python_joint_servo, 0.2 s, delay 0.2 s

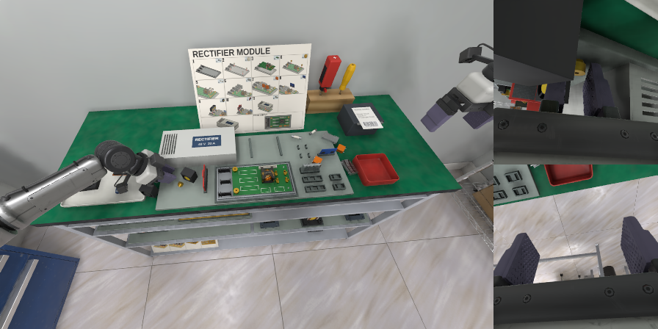R joints 102 68 -83 87 94 -109 20, 506 -495 282, 0 0 -100, 0 -100 0, 94. L joints 75 51 -88 93 98 -56 -38, 572 224 35, 14 -48 -87, 96 28 0, 22. Torso joints 281. Camera 230 -6 587, 55 -5 -84, -9 -100 0
right.servo_j([1.786, 1.182, -1.448, 1.511, 1.636, -1.896, 0.345])
right.gripper.move(0.094)
left.servo_j([1.305, 0.883, -1.532, 1.624, 1.709, -0.977, -0.657])
left.gripper.move(0.022)
torso.move(0.281)

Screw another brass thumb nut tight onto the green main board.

left.servo_j([1.327, 0.891, -1.519, 1.639, 1.717, -1.005, -0.642])
left.gripper.move(0.032)
